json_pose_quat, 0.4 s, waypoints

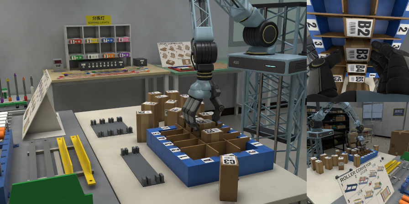R 657 172 144, 1 1 -100, 95 -30 0, 74, tips 0 -51 176, 30 47 178, 0 47 178, -30 45 178. Camera 1575 1032 548, -59 -77 -25, -79 61 -2
{"arm": {"position": [0.657, 0.172, 0.144], "rotation": [0.003, -0.807, -0.591, -0.006], "gripper": 0.074, "thumb": [0.000, -0.051, 0.176], "index": [0.030, 0.047, 0.178], "middle": [0.000, 0.047, 0.178], "ring": [-0.030, 0.045, 0.178]}}

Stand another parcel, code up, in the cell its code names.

{"arm": {"position": [0.668, 0.189, 0.191], "rotation": [0.003, -0.816, -0.578, -0.007], "gripper": 0.067, "thumb": [0.000, -0.048, 0.176], "index": [0.030, 0.041, 0.178], "middle": [0.000, 0.042, 0.178], "ring": [-0.030, 0.041, 0.178]}}
